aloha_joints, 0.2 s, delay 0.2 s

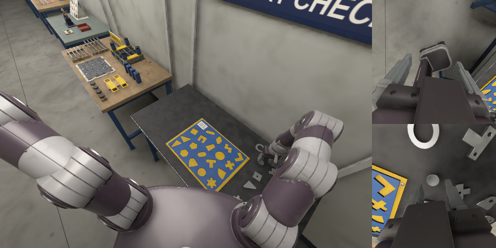R joints 31 54 25 81 1 20 -28, 419 -404 53, 1 0 -100, -8 -100 0, 50. L joints 68 16 29 118 0 16 -11, 168 460 195, 0 0 -100, 84 -54 0, 94. Torso joints 856. Base. Camera 15 10 874, 59 8 -80, 13 -99 0
[1.193, 0.285, 0.508, 2.065, -0.008, 0.281, -0.186, 1.00, 0.545, 0.945, 0.431, 1.417, 0.021, 0.340, -0.487, 0.53, 0.856, 0.000, 0.000, 0.000]

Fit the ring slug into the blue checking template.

[1.192, 0.284, 0.508, 2.066, -0.008, 0.282, -0.186, 1.00, 0.539, 0.993, 0.435, 1.383, 0.021, 0.323, -0.489, 0.53, 0.856, 0.000, 0.000, 0.000]
